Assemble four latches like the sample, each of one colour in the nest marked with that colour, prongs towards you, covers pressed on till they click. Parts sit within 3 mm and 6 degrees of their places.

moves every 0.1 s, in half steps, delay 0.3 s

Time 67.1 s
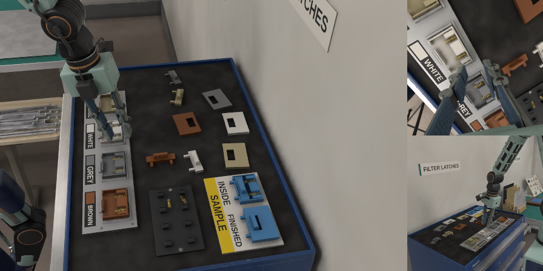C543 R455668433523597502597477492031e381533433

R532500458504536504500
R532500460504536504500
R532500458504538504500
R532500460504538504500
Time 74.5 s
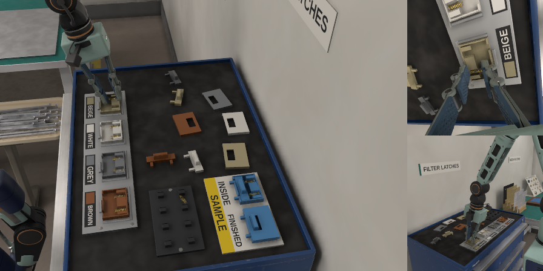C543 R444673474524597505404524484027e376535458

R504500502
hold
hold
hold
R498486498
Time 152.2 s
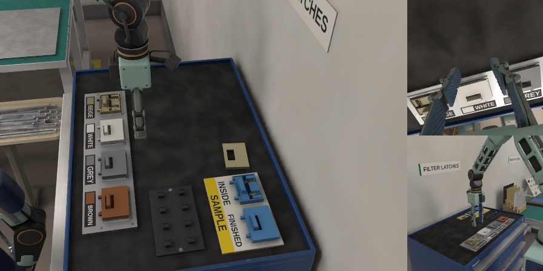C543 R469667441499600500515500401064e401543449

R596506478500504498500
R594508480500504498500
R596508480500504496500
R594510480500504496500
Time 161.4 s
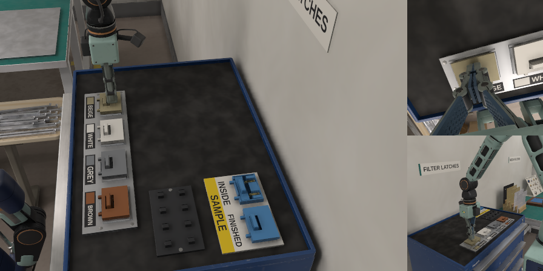C543 R445673472500600500518500402000e388539457

R500518500
R500504500
R500502500
hold
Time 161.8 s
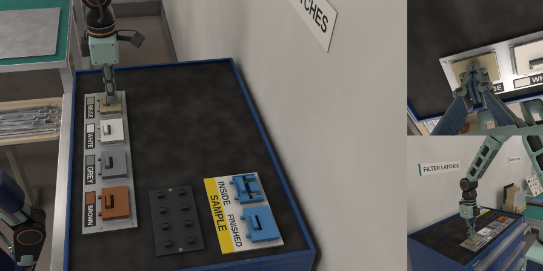C543 R445673472500600501518501402000e388539457

hold
hold
hold
hold
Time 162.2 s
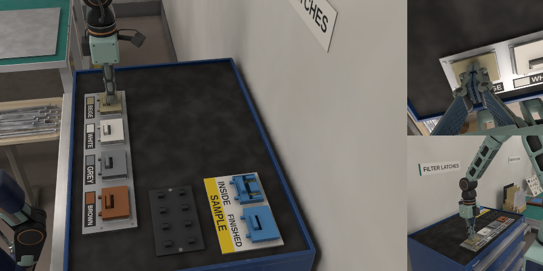C543 R445673472499600500518500402000e388539457

hold
hold
R500500500
R500488500
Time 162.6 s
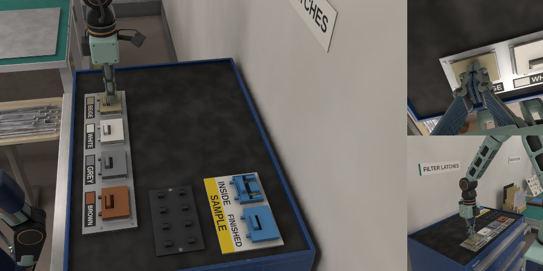C543 R445673472499600500518500402000e388539457

R498472500500500500540
R492446499500500500540
R483428496500500500540
R471418493500500500540
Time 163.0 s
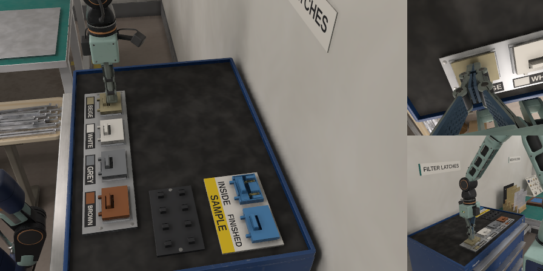C543 R445672472499600500518500402000e387538456

R459420492500500502540
R455428493498500502540
R457442493498500500540
R467460493500500500527
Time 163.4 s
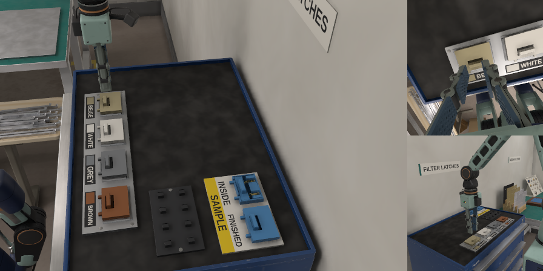C543 R442657471500600500518500402034e376533448

R479476496
R492492499
R498500500
hold
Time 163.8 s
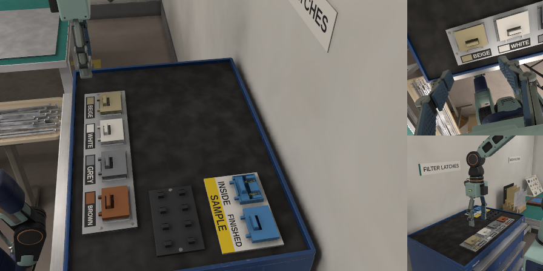C543 R433644469500600500518500402090e364530437

hold
hold
hold
hold
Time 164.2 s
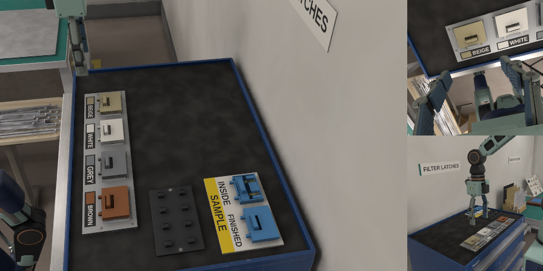C543 R432643469500600500518500402090e363530436

hold
hold
hold
hold
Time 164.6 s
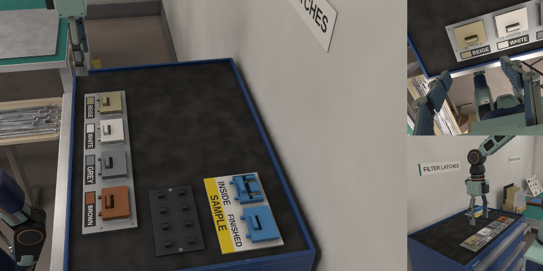C543 R432643469499600500518500402090e363530436

hold
hold
hold
hold
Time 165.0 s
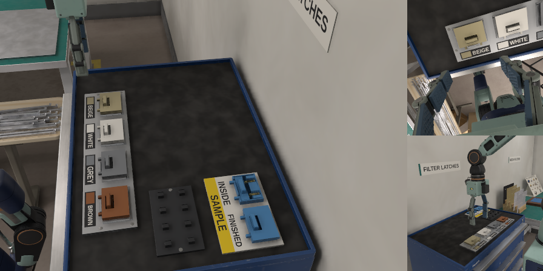C543 R432643469499600500518500402090e363530436

hold
hold
hold
hold
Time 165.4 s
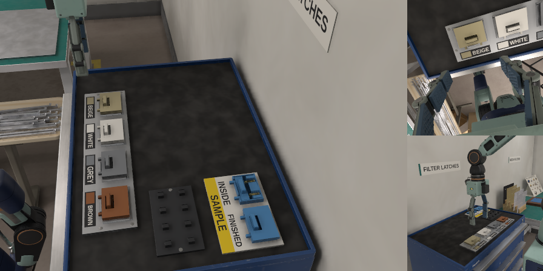C543 R432643469499600500518500402090e363530436

hold
hold
hold
hold
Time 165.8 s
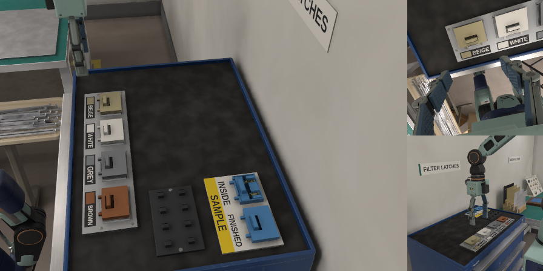C543 R432643469499600500518500402090e363530436

hold
hold
hold
hold
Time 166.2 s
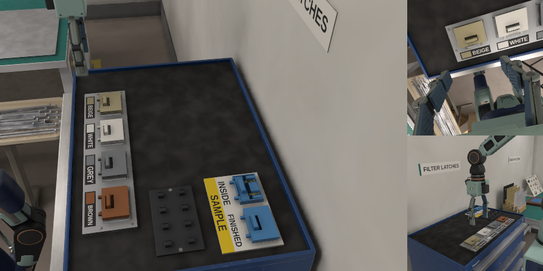C543 R432643469499600500518500402090e363530436

hold
hold
hold
hold
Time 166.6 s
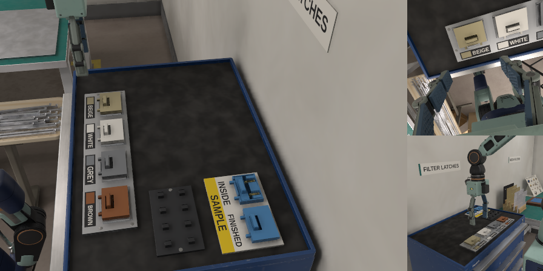C543 R432643469499600500518500402090e363530436

hold
hold
hold
hold
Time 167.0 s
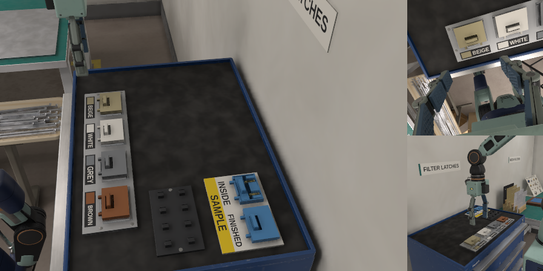C543 R432643469499600500518500402090e363530436

hold
hold
hold
hold
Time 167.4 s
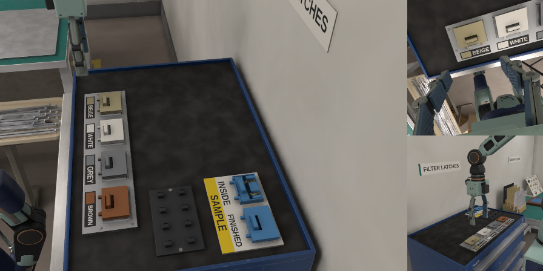C543 R432643469499600500518500402090e363530436

hold
hold
hold
hold
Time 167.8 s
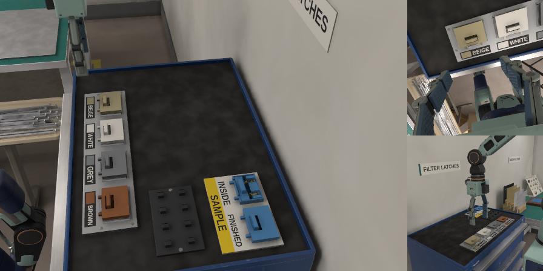C543 R432643469499600500518500402090e363530436

hold
hold
hold
hold
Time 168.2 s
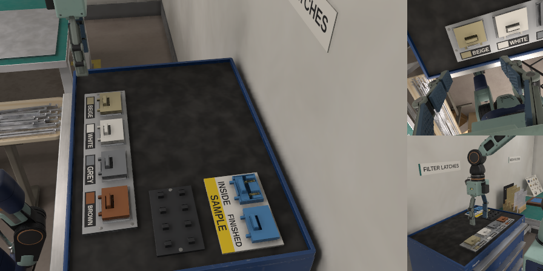C543 R432643469499600500518500402090e363530436

hold
hold
hold
hold
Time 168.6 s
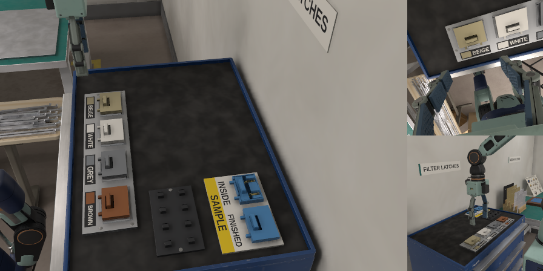C543 R432643469499600500518500402090e363530436

hold
hold
hold
hold
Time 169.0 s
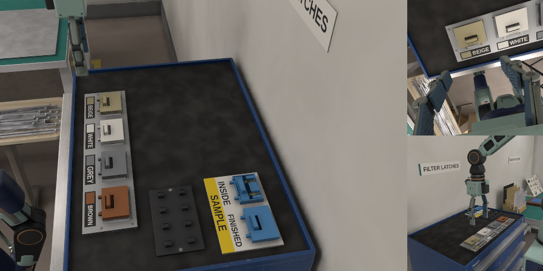C543 R432643469499600500518500402090e363530436

hold
hold
hold
hold
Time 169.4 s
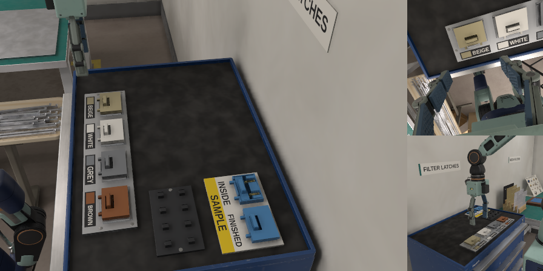C543 R432643469499600500518500402090e363530436

hold
hold
hold
hold
